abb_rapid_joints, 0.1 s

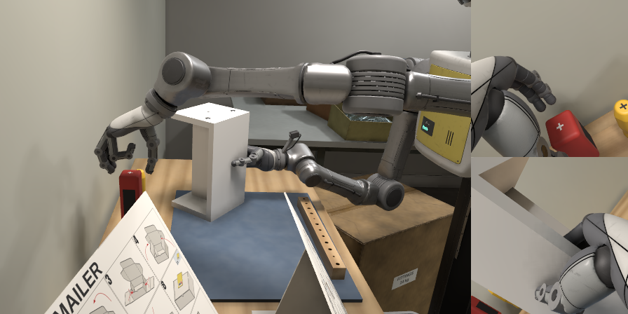R joints 5 -3 -18 109 -21 -26 107, 662 -91 157, 68 74 0, 74 -68 0, 9, tips 17 38 133, 26 63 135, 7 64 135, -11 64 131. L joints 93 35 -90 52 87 -49 39, 907 159 244, 1 -8 -100, -100 7 -2, 62, tips 12 -12 134, 26 -90 135, 7 -90 136, -11 -43 71. Torso joints 682. Base. Camera 805 1023 590, -13 -93 -35, -99 12 6
T_ROB_R: MoveAbsJ [5.1,-3.1,-17.6,109.5,-20.8,-25.9,107.2], vmax, fine, tool0;
T_ROB_R: g_MoveTo 9.4;
T_ROB_R: Set_thumb [16.5,38.0,133.5];
T_ROB_R: Set_index [25.7,63.4,135.0];
T_ROB_R: Set_middle [6.9,63.9,135.3];
T_ROB_R: Set_ring [-11.1,64.1,130.9];
T_ROB_L: MoveAbsJ [93.2,34.7,-89.7,51.6,86.6,-48.9,39.4], vmax, fine, tool0;
T_ROB_L: g_MoveTo 62.0;
T_ROB_L: Set_thumb [12.3,-12.0,133.8];
T_ROB_L: Set_index [25.7,-90.3,135.4];
T_ROB_L: Set_middle [7.2,-90.1,135.5];
T_ROB_L: Set_ring [-11.0,-43.1,71.4];
Set_torso [682.3];
Set_base [0.0,0.0,0.0];

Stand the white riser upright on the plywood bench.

T_ROB_R: MoveAbsJ [5.9,-2.3,-17.6,109.7,-20.1,-27.5,108.6], vmax, fine, tool0;
T_ROB_R: g_MoveTo 0.0;
T_ROB_R: Set_thumb [22.5,82.0,107.6];
T_ROB_R: Set_index [21.0,37.8,122.5];
T_ROB_R: Set_middle [5.5,49.9,128.9];
T_ROB_R: Set_ring [-11.1,57.4,128.2];
T_ROB_L: g_MoveTo 62.2;
T_ROB_L: Set_thumb [12.3,-11.7,134.5];
T_ROB_L: Set_middle [7.3,-90.1,135.5];
T_ROB_L: Set_ring [-10.9,-43.1,71.5];
Set_base [-0.1,0.0,0.0];
